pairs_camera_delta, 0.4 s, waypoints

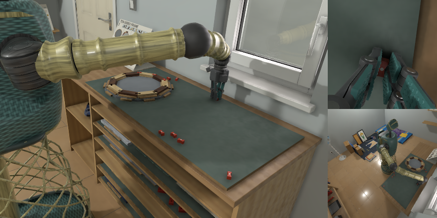R 278 -73 1429, -5 88 46, 92 -15 37, 14. Base. Camera 625, 5 -88 -46

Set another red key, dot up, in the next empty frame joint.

position x=+1 y=+1 z=-2 grip=-14
